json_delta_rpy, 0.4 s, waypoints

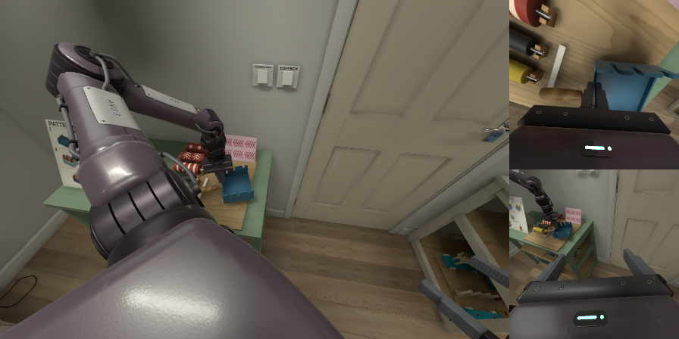R 406 -94 344, 31 85 -42, 94 -35 -2, 110. L 296 532 79, 0 0 -100, 89 -46 0, 4. Base. Camera 103 63 689, 41 52 -75, 78 -63 0

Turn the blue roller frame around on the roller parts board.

{"right": {"position": {"x": 0.1, "y": 0.0, "z": -0.1}, "rotation": {"roll": 0.0, "pitch": -0.1, "yaw": 0.0}}, "left": {"position": {"x": 10.7, "y": 0.6, "z": 1.0}, "rotation": {"roll": -0.4, "pitch": -0.5, "yaw": -17.2}, "grip": 0.00}, "base": {"forward": -0.2, "left": -0.2, "turn_left": 0.0}}
